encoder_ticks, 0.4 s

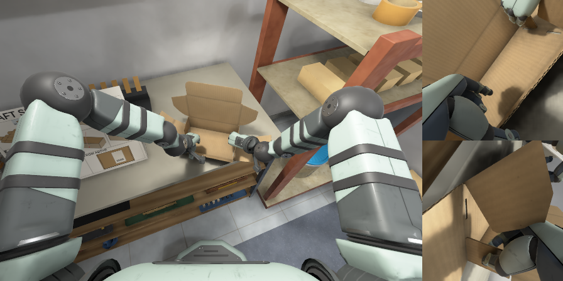R joints 104 10 9 97 -32 36 -114, 577 -112 34, 73 -17 -66, 24 97 2, 0, tips 6 33 103, 15 40 103, 5 39 50, -9 36 47. L joints 110 11 35 105 23 27 -22, 512 64 42, 1 0 -100, -95 31 -1, 42, tips 13 -5 105, 13 -83 106, 6 -37 63, -9 -34 55. Torso joints 747. Base. Head 0 55. Camera 122 -1 670, 57 0 -82, 0 -100 0
3234,2161,2150,3157,1686,2458,754,0,6,33,103,15,40,103,5,39,50,-9,36,47,3305,2172,2442,3244,2309,2356,1795,42,13,-5,105,13,-83,106,6,-37,63,-9,-34,55,747,0,0,2048,2047,2675

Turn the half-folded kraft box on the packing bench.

3214,2157,2149,3136,1689,2444,757,0,17,65,85,20,16,86,5,38,54,-9,36,47,3303,2168,2444,3225,2307,2340,1790,41,13,-8,105,13,-81,106,6,-37,63,-9,-34,55,747,0,0,2048,2046,2675
